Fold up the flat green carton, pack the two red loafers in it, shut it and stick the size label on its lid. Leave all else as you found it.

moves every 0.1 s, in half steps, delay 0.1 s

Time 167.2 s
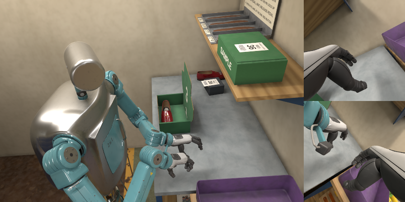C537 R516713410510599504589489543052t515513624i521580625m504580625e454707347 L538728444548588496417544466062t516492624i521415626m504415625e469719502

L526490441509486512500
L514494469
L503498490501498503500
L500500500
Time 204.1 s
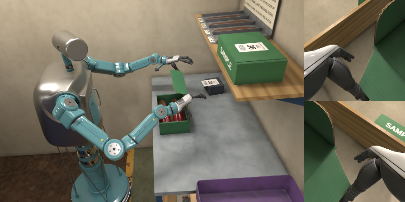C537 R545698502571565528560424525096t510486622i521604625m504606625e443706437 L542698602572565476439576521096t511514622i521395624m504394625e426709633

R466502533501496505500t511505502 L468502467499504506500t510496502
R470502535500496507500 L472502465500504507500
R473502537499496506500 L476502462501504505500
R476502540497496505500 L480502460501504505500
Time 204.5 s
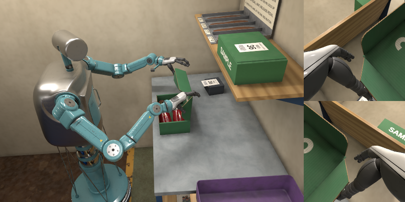C537 R538698508567568530562427528096t519489623i521604625m504606625e443706438 L536698596569568475437573524096t518511623i521395624m504394625e424712633

R481502540500496504500 L482502459501504505500t502499500
R486502543500496504500t502501500 L488502458501504505500t500499500
R489502542499496506500 L492502458501504505500
R493502540t501501499 L497500459500504504500t499500500
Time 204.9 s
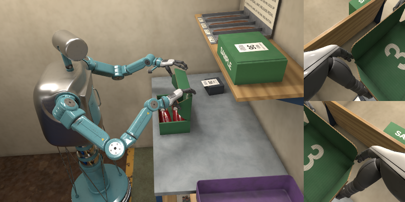C537 R534699517564571531564429531096t520489623i521604625m504606625e445707442 L532699587566571474435571527096t518511623i521395624m504394625e425713630

R499502537499498502500 L502500466501504503500
R508504521498498503500 L510504480501502503500
R519506507t501502500 L519508495501500503500
R524508498500500504500t501503501 L525510501501500503500
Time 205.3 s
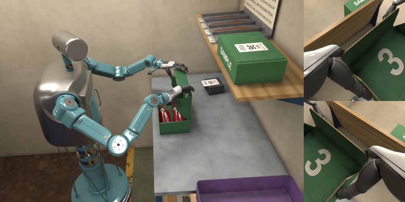C537 R535699523561573531565431533096t519489622i521604625m504606625e448706446 L533699582563573473433569529096t515512623i521395624m504394625e428713627

R525510496 L526510504501500503500
R522510499499500502500t498503500 L521512503501500503500
R516514500499500502500t500502500 L515514502t501499500
R509516501t498498500i500497501m500498500 L509516501
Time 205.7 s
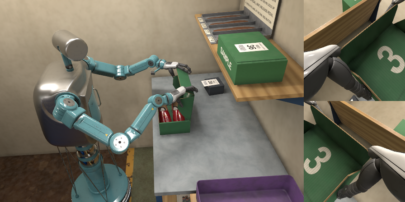C537 R539701522560574530566433533096t518491623i521604625m504606625e449704447 L537701582562574473432567530096t515512623i521395624m504394625e430711626

R502518501t500496499i500488503m500493501e498502499 L503516499
R493518500t500509502i499479504m500489501 L494516499t502499500
R485518498t502517503i499475504m500488501 L485512498501498503500
R480524498t502516503i500479503m500493500 L479512499t502498500i501502501
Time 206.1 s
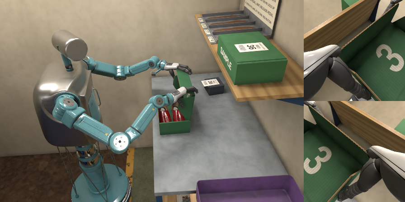C537 R539701522561573531565432533096t515489622i521601626m504600626e449704447 L537703582562574473433568530096t515512623i521393624m504394625e429711626

R479530497t502513502i500480503m500495500 L479512499t502497500
R474534496497502505500 L475512499500500500500t503497501i500504502
R468536495497502505500t502499499i499486502m500501500 L469514498t503497501i500507503
R465538496497502505500t502488497i500493501m500505500 L463514499500500500500t502501501i500505502
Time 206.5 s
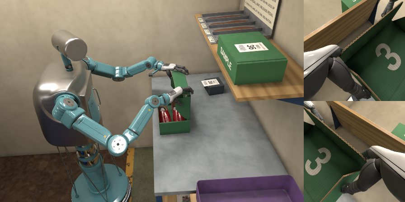C537 R534701523562572532564430533075t514503625i521596627m504591626e446707445 L532704582562573473433568529096t515510623i522390623m504394625e426714627

R465540496498502503500t501483496i500497501m500507500 L463516499498500499500t501501500i500506502m500501500
R466542494499502502500t501483495i500499500m500507500 L463520499498500496500t500496501i499508503m500503501
R466542494501502498500t501487495i499499500 L464522502497500493500t501490502i499511504m500505501
R466542494502502497500t502491497i499497501m500503500 L464524502495500492500t501494501i499509503m500503500
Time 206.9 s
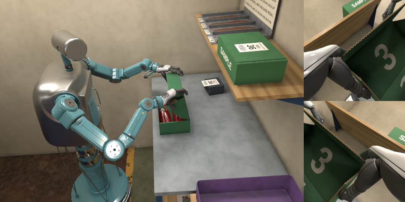C537 R526703522564569533562428532096t514488621i522601626m504598626e441712442 L524705582565571472435570528096t514510623i521392623m504395626e419719630

R469542493502502497500t502495498 L463528504495498492500t502499500i500507503m500500499
R474542494502502497500 L465534505497498493500t501504499i500504501
R470532496503502495500 L467528504498500492500t501505499i500501500m500497500
R464528497503502495500t501504502i500493501m500498500e462526494 L465524500498500492500t501498502i500506501m500506500
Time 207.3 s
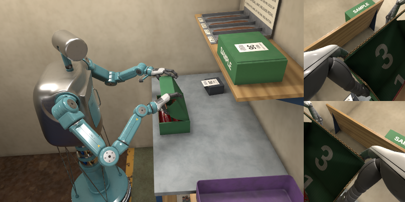C537 R518710521568564535557423529096t515479617i521601626m504601626e430722440 L516710582570565470440576526095t514507624i521398625m504397625e407726631

R464528497t501505502i500493501m500497499e466520491 L463522499t502501501i500502501m500498500
R466526498498500503500t501506502i500493500m500497499e475512492 L466522498499500502500i500498500m500499500
R466522498495500509500t501507503i500494500m500496500e485504491 L467522497502500508500t502505499i500493498m500495500
R464520502492500514500t501508503i500494500m500496500 L468522495505500515500t503505499i500494498m500497500
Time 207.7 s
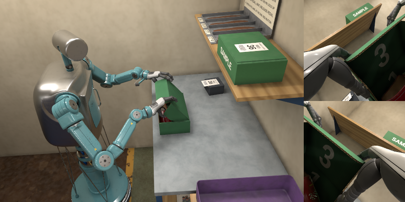C537 R511715521568564535557423529096t514483619i521594626m504597625e425724438 L509715582571564470441577525096t514509624i521397625m504396626e399729632

R466520503491500518500t500509503i500494500m500495500 L466520494508500518500
R469518505489500522500t500507502i500493500m500495500 L469518493511500525500i500497499
R471520506486500527500t500503501i500495500m500497500 L471518494513500529500i500501500
R471520506483500532500t500497501i501517497m500514500 L474518494514500532500t499499501
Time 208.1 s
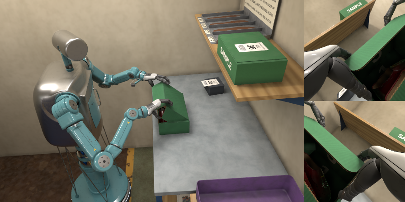C537 R504718521561573531566432533085t515492622i520591626m504592625e426723437 L502719581562573473433568529096t516513623i521393624m504394626e398729632

R473520507483500532500i501520497 L476518493512500530500
R483512506490498520500i501517496 L484512495508500521500
R495504501495498509500t500499500i501506497
R501500498499500502500i500498501
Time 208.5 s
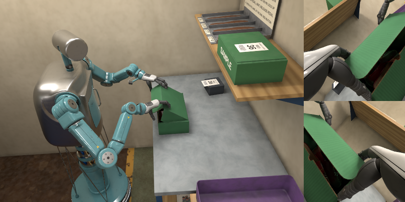C537 R498722522545586523577449539096t515489623i521610623m504606626e431720438 L497722580547586480421551534096t515513623i521392623m504394626e402727634

Ri500497501 Li501503502
Ri500497501 Li501504502
R498500499 L491494495
R497500498i500498501 L476480490500500500500i500504501
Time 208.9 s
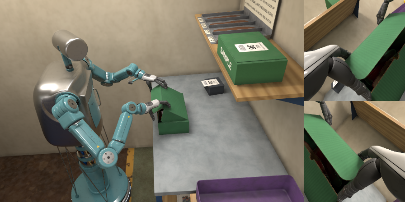C537 R498722522544587523578450539096t515488623i521607624m504606625e432720438 L497722580546586480421550534096t515512623i521393624m504394626e402727634

R495498497499502502500 L458478480499500495500
R494498499i500498501 L447488471496498491500
R494498499 L441504462494498490500
R494498499499500502500i500499500 L437510460495496488500
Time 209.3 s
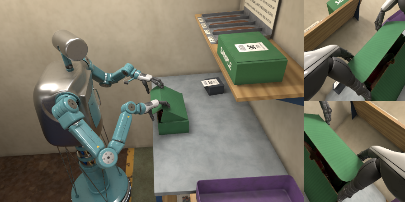C537 R498722521544587522578451538096t515488623i521606624m504606625e432720438 L489719576549585479422553533096t515512623i521394624m504394626e398729633

R495498497i500501500 L439514461495496488500
R495498497 L445520463496498491500i500499500
R495498497499502502500 L459532467497500493500i500498500
R494498499 L474544473499500497500
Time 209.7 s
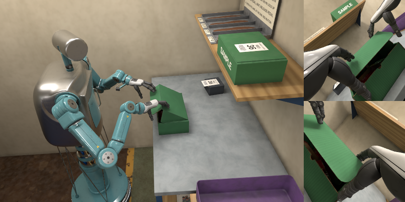C537 R496722521543588521579452539096t515488623i521606624m504606625e431719438 L476722567557579478426561529096t515512623i521395624m504393626e381737624

R494498499499500502500 L491548483
R494498499499500502500 L506548494
R497500498 L516542500m500501500
R496504500i500498501 L520532502
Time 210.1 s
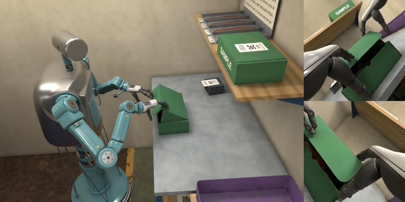C537 R495721520542588520580453538096t515488623i521607624m504606625e432719438 L475732565557579478427562529096t515512623i521395625m504393625e376738622

R496508500 L521526501m500502500
R496508500 L521522501
R496508500i500498501 L521520501
R496508500 L521518501
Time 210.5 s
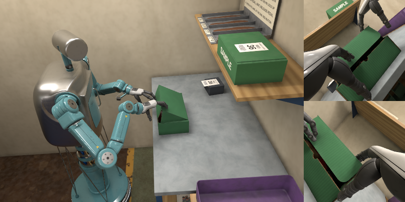C537 R494722520542588520580453538096t515488623i521606624m504606625e431720438 L478736565558579477427562529096t515512623i521395625m504394625e377738621

R496508500 L521516501
R496508500 L521514501
Ri500498501 L516510500
Lm499499500
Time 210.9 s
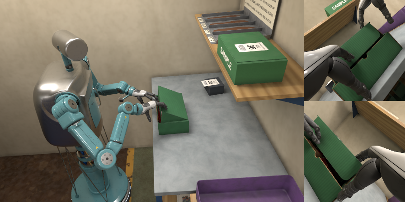C537 R493724520542588520580453538096t515488623i521606624m504606625e430721437 L482740565557579477427562529096t515512623i521395625m505395625e379739621

Ri500497501
Lm499498500
hold
R498504499 Lm499497500
R495510497499498502500 L495504497500496500500
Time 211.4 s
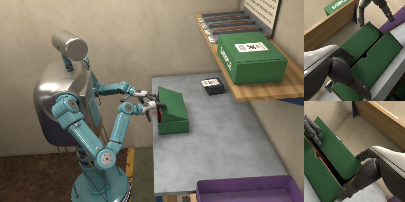C537 R493724520542588520580453538096t515488623i521605624m504606625e429721437 L483740565557579477427562529096t515512623i521395625m504396625e380739621

R489518496497496505500 L485508494m499496500
R484524495497496505500 L482508494500496500500m499496500
R486526496497498505500e491498488 L483508497
R489522498 L480504502m499496499
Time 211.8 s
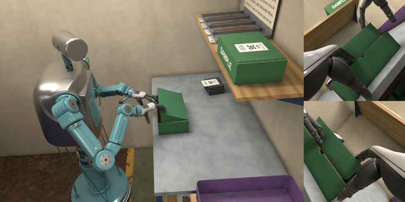C537 R491727520540589520580455541096t515488623i521606624m504606625e428721436 L481742564558579479426562527096t515512623i521395625m504395626e377740618

R494516499i500497501 L473500507
R496514500 L469496509m499496499
R496512500 L471496510m500499500
R493522500 L480492523m501502500
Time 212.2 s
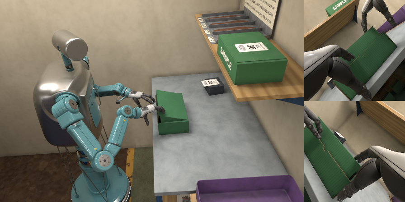C537 R490731520539590520580456541096t515488623i521604625m504606625e426721435 L474742566558579479426562527096t515512623i521395625m503391625e369739620

R491532499 L488488539
R491534499 L493488547
R491532499i500499500 L495488548
R494530499 L495488548
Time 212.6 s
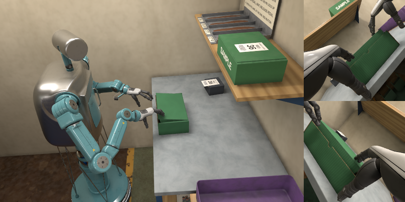C537 R488736519539590520580456541096t515488623i521604625m504606625e424723434 L472739573558579479426562527096t515512623i521395625m504393625e367735626

R496528500 L495488548
R497526501i500501500 L496488549
R497524501m500499500 L496488549
R498522499 L495488548
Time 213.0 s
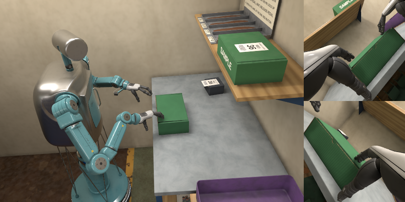C537 R487741519540590520580456541096t515488623i521605624m504607625e420725434 L471737584558579479426562527096t515512623i521395625m504393625e365729636

R500520500i501499500m500498500 L494488545
L497494528
Rm500496501
hold
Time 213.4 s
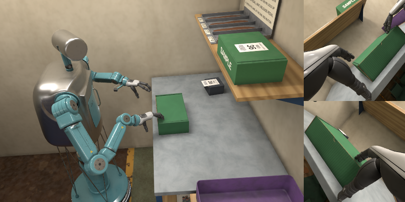C537 R487743519541589520579455540096t515488623i521606624m504609624e419725434 L470735591558579479426562527096t515512623i521395625m504393625e363722644

Rm500495502 L502500501
hold
R498498499t500504501i501493501m500493501 L509502508501494498500t500491502i500506501m500505501
R494478494t500510501i500488501m500488500 L523502520501486494500t500486502i500511501m500511501
R494466494494490506500t500510501i500488501m500487500 L533502531501478491500t500486501i500511500m500512500
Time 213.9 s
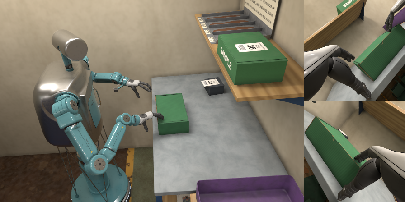C537 R487741519540590520580456541093t515493624i521600626m504602625e419725434 L473735593560578482426563524090t515505624i521402627m504398626e363724641

R499468497490478508500t500511500i500492499m500488500 L532498536502476489500m500511500
R506476501487470511500t500511500i500492499m500488500 L531496535503474490500i500507499m500511499
R510482506486466512500t500511500i500489500m500488500 L527492532505474491500t499498498i500511500m500512500
R513482510486466512500t500512500i500488500m500488500 L523490532505476491500t499492499i500512500m500512500
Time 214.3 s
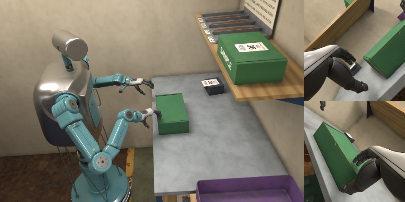C537 R487736519530594518573465559065t515507624i521586625m504586625e428716430 L479734601567574495427568512067t515496624i521414625m504414625e363733630

R515480514487466511500t500506500i500494500m500493500 L520488533505476491500t500488500i500510500m500510500
R517480515487466511500t500508500i500495500m500498500 L516488533505474491500t500489500i500505500m500505500
R517478515487466511500t500499500i500498500m500498500 L510486529505474491500t500496500i500503500m500503500
R516476516487466513500t500503500i500497500m500496500 L509484528505474491500t500497500
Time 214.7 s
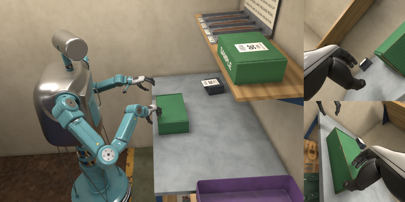C537 R490732522519597515558477578049t515515625i521578625m504580625e438706431 L483731608571569510430572501046t515484624i521423625m504423625e364738618

R515478518487466513500t500506499i500495499m500497499 L508482526504476493500t500497500i500504500m500502500
R513480517486466512500t501519497i500488498m500494499 L508484526504476493500t500499500i500501500m500501500e516518446
R510482518487464511500t500501500i500499500m500500501 L509486524502474492500t500499500e516514454
R508486514490472508500i500504501m500500501 L506490517501480494500e513510466
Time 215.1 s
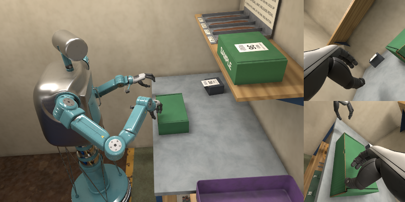C537 R492728525507599508538490592032t516526623i521570624m504575625e447699438 L485728614572565524435575491043t515482624i521425625m504424625e367742607

R505492508495486504500i500506501 L504494509i500499500e507504484
Le501502494
L500500500500498500500
hold
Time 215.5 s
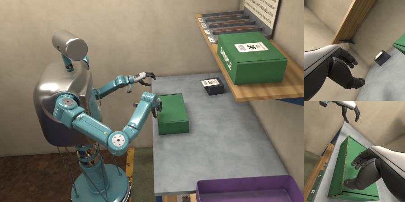C537 R493727526505600506533493594043t515518624i521576625m504576626e449697440 L485727615572564528436576488043t515482624i521424625m504424625e368743604

L501500498500500500500
L500500500
hold
B501503496
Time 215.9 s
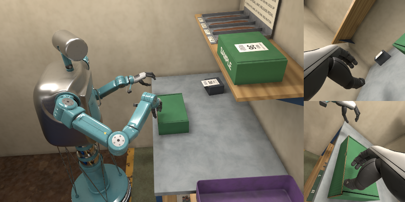C537 R493727526505600506533493594043t515518624i521576625m504576626e449697440 L485727615572564528436576488043t515482624i521424625m504424625e368743604

B503513485
B507526469
R500500504 B511539454
B515549443
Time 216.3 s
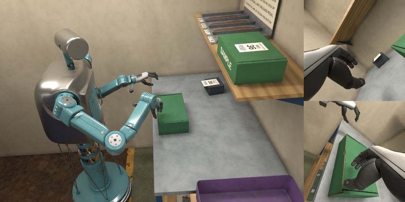C537 R493727525505600506539492592043t515518624i521576625m504576626e446697442 L491727615573564523436576493043t515482624i521424625m504424625e372743610

B517555435
B518558431
B518557432
B516553437
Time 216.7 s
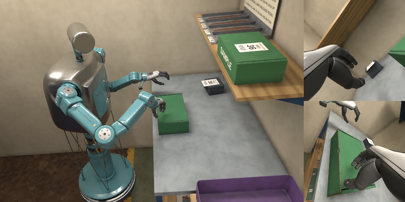C537 R496727525506600505556493583043t515518624i521576625m504576626e433697451 L512727614576564509435576505043t515482624i521424625m504424625e393743630

B514545445
B511535457
B507523472
B503510488
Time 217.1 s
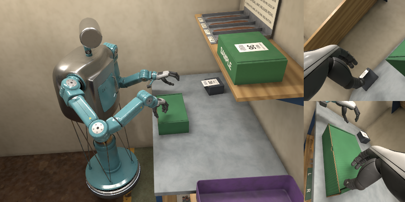C537 R498727524507600504568493573043t515518624i521576625m504576626e424697462 L528727609577564497437576515043t515482624i521424625m504424625e415743645

hold
hold
hold
hold
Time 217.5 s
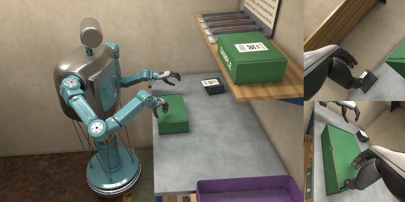C537 R498727524507600504569493572043t515518624i521576625m504576626e423697463 L528727608577564496437576516043t515482624i521424625m504424625e417743647

hold
hold
hold
Le510496522
Le522490548
